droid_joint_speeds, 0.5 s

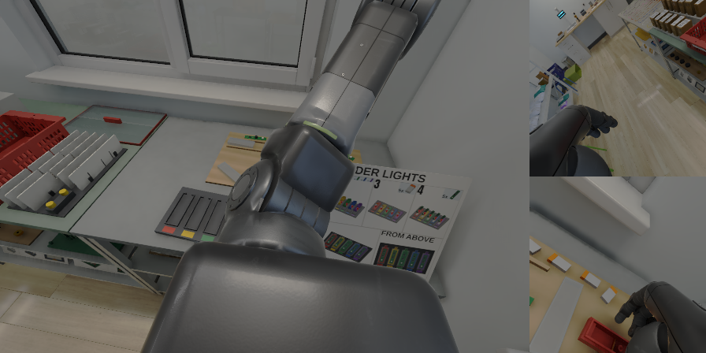R joints 39 130 -124 98 0 -12 165, -124 -735 80, 0 1 -100, -16 -99 -1, 27, tips 15 18 124, 15 76 125, 6 43 74, -10 40 66, -21 39 60. L joints 113 25 -57 78 69 -111 45, 515 139 525, 0 0 -100, -100 0 0, 96, tips 15 12 123, 21 -106 124, 4 -106 125, -13 -107 122, -28 -104 102. Torso joints 291. Base. Head -81 47. Camera 21 -81 601, 7 -67 -74, -99 -15 4

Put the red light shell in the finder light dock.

[0.50, 0.03, -0.29, -0.26, 0.15, 0.08, -0.45, 0.72, 0.000, 0.000, 0.000, 0.000, 0.000, 0.000, 0.000, 0.000, 0.000, 0.000, 0.000, 0.000, 0.000, 0.000, 0.000, -0.01, 0.00, 0.00, 0.00, 0.00, 0.00, 0.00, 0.00, 0.000, 0.000, 0.000, 0.000, 0.000, 0.000, 0.000, 0.000, 0.000, 0.000, 0.000, 0.000, 0.000, 0.000, 0.000, 0.002, 0.000, 0.000, 0.000, 0.00, 0.00]
